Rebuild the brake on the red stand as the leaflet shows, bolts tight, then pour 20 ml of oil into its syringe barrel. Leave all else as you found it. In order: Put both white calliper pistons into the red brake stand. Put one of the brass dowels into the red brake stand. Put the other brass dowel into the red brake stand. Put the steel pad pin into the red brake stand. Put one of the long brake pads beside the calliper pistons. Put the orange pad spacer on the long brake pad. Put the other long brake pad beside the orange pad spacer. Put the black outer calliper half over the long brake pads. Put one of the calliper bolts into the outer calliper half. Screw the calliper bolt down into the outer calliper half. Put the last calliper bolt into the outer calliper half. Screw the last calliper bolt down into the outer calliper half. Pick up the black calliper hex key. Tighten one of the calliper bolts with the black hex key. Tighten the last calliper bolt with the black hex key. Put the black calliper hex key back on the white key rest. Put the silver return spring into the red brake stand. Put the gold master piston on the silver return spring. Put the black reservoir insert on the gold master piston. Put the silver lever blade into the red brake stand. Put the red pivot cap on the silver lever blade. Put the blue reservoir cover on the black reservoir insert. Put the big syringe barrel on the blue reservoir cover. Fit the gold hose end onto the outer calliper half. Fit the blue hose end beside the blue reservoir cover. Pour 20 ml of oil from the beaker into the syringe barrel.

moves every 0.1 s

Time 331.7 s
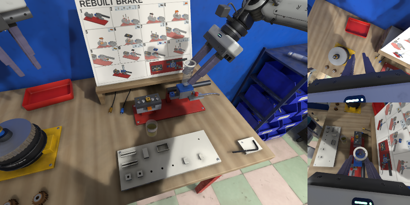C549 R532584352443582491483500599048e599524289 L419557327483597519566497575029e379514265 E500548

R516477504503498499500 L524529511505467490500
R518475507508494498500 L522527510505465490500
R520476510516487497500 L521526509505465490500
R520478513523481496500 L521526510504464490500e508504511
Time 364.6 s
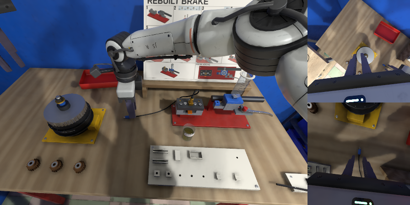C549 R481613335500600500498500600030e540522296 L415553324481597518571500571016e381497254 E500548

hold
hold
hold
R501505500501497500500
R503511501501495500500
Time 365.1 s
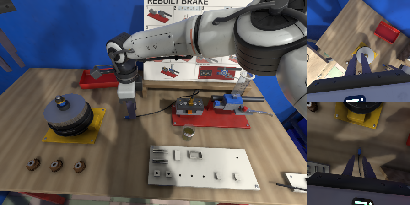C548 R481615335500600500495500600030e541522296 L415553324481597518571500571016e381497254 E500548

R502514501500496500500
R501514500
R500512499
R500509500
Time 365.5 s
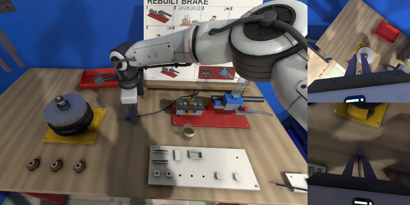C549 R482620335500600500493500600030e540525296 L415553324481597518571500571016e381497254 E500548

R500505500
hold
hold
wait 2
R500500500500500500470
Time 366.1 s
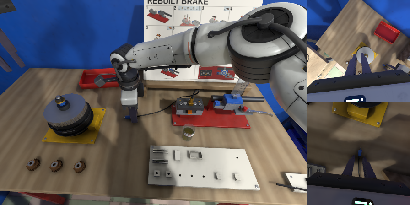C549 R482621335500600500493500600030e540526296 L415553324481597518571500571016e381497254 E500548

hold
hold
hold
hold
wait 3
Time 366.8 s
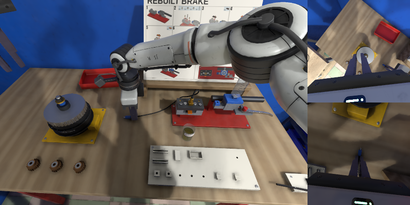C549 R482621335500600500493500600006e540526296 L415553324481597518571500571016e381497254 E500548

Re502503501
Re508514504
Re511520505
Re512522504
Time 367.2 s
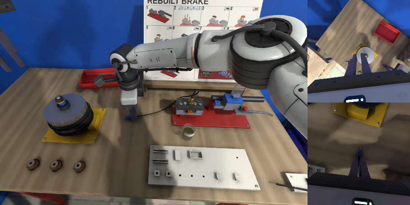C549 R482621335500600500493500600006e543531298 L415552324481597518571500571016e381497254 E500548

Re510524504
Re508525502 Le500500501
Re506525500
Re504525499
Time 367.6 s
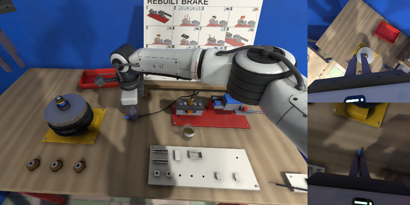C549 R482621335500600500493500600006e547542298 L415553324481597518571500571016e381497254 E500548

Re501525498
Re501526496
R499500500e500526494
Re497525493
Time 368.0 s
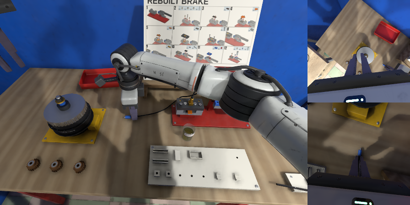C549 R482621335500600500493500600006e547553297 L415553324481597518571500571016e381497254 E500548

R500490500
R500476500
R500468501501499500500
R501468501501498501500
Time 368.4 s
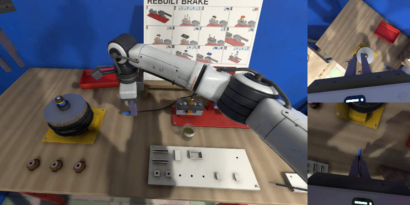C548 R482612335500600501492499600006e547552297 L415553324481597518571500571016e381497254 E500548

R504462504505493503500
R508453507510486504500
R513450510516479505500
R517452512520474505500
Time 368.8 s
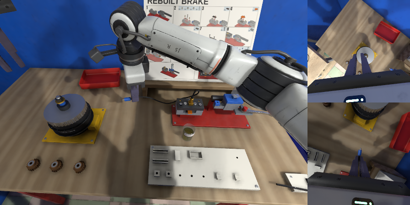C548 R485593338493598516473483595006e558545299 L415553324482597518571500571016e381497254 E500548

R522457514522473503500
R527461514524473501500
R531465514525474500500
R536468513526475498500e557505484
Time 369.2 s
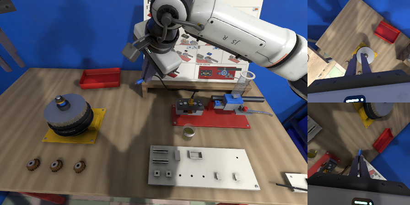C549 R497575344478587544440452564006e581541297 L415553324482597518571500571016e381497254 E500548

R540473510527477496500
R544479508528478494500
R546484505529480492500
R548489501530482491500
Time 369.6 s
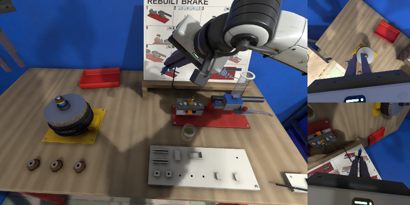C549 R516565348465565568421441517006e608545283 L415553324482597518571500571016e381497254 E500548

R550494497530484489500
R550499494531486488500
R536502494523490491500
R518502496512495495500
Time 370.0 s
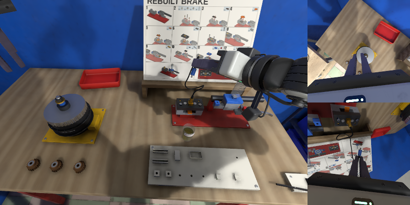C548 R535564345458539582414455477007e630548256 L415553325482597518571500571016e381497254 E500548

R508502499506498497500
R506502499505499498500
R508502499504499499500
R508502499504499499500
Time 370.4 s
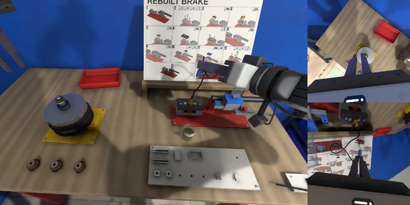C549 R538565344457534584413461471007e632548250 L415553324482597518571500571016e381497254 E500548

R507502498505499498500
R506502498505499498500
R507502498504499498500
R507502498504499498500
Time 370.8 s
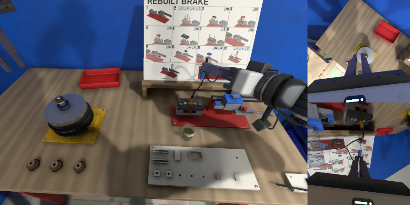C549 R542566344457529585412466467007e634548245 L415553324481597518571500571016e381497254 E500548

R504502498505498498500e503503490
R502502497505498498500e500515490
R503502498505498499500e499524487
R508502498505499498500e498526483
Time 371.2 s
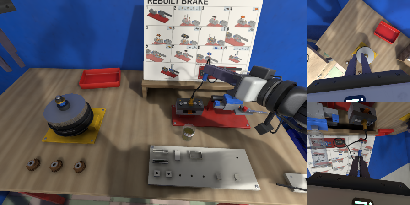C549 R543567343455524586412471462007e635553240 L415553324481597518571500571016e381497254 E500548

R510503498506500497500e496529481
R510505497506500497500e494533478
R511507497507500498500e492532476
R511508497507500498500e492527476
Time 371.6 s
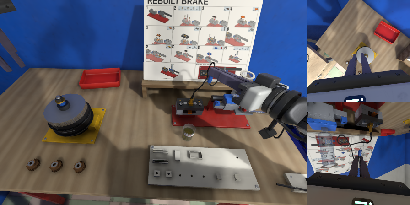C549 R548569341455518587412478459007e632566231 L415553324482597518571500571016e381497254 E500548

R510508497507500497500e491524478
R510507497507500497500e491521479
R510507497507499497500e492517479
R509507496507499497500e492514480
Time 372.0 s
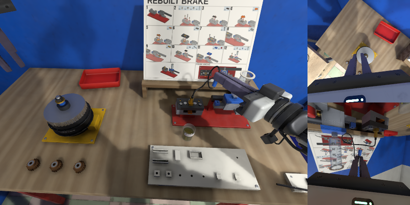C549 R552572340455511588411487456007e629575222 L415553324482597518571500571016e381497254 E500548

R509508496507500497500e492512481
R512517495508500497500e488515477
R515529493509500496500e484518472
R512530493507500497500e486516477
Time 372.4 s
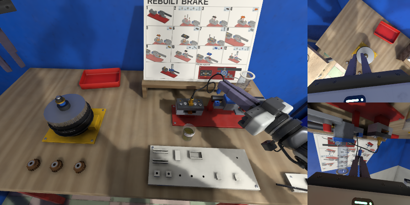C549 R556578338454504589411495454007e624581211 L415553324481597518571500571016e381497254 E500548

R506522496504500498500e491510489
R501512500
hold
hold
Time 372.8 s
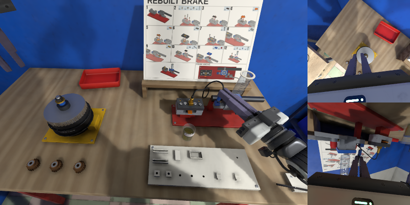C549 R559586336454500589411500454007e621584208 L415553324481597518571500571016e381497254 E500548

hold
hold
R500502500
R500504499
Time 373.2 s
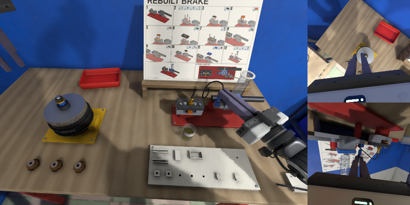C549 R559586336454500589411500454007e621584208 L415553324481597518571500571016e381497254 E500548

R500505499
R500505500
hold
R500502500499500501500
